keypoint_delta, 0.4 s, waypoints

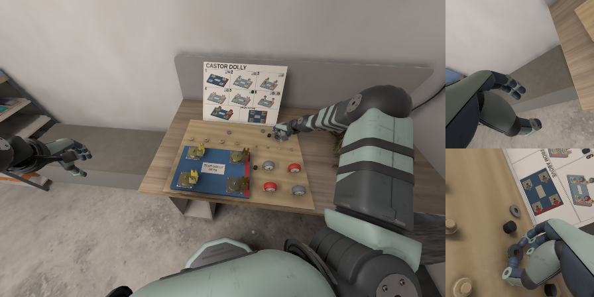R 285 582 525, 0 100 0, -39 0 92, 11, tips 14 22 91, 15 55 91, 5 37 56, -8 34 51. L -375 344 212, 0 100 0, 39 0 -92, 45, tips 12 -10 105, 19 -68 105, 5 -68 106, -8 -34 55. Base. Camera 594, 0 79 61, 100 0 0

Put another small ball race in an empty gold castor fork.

R459466475498499511502499487t500504498i501495498m500501497r500501497 L500500500501500495498500504t500501500i500500500m500499500r500500500 B500500500
